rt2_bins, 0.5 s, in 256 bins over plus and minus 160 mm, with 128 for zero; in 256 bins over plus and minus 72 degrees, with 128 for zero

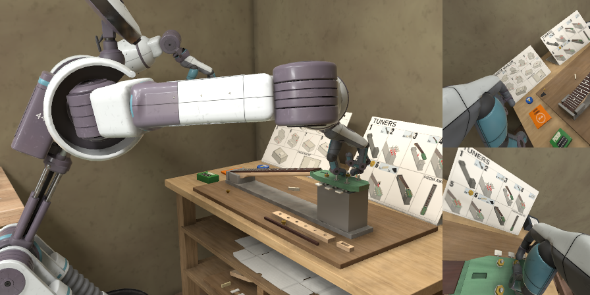R 764 -201 168, -2 -2 -100, 97 -25 -1, 2, tips 24 41 133, 27 74 136, 9 54 81. L 561 517 352, 1 0 -100, -100 0 -1, 42, tips 22 -16 147, 21 -101 148, 9 -55 93. Base. Camera -19 -1274 566, 33 92 -23, 94 -35 -4

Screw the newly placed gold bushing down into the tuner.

0 130 129 128 129 128 201 247 128 128 128 128 128 128 128 128 134 128 128 128 128 128 128 166 128 128 128 128 128 128 128 128 128 128 128 128
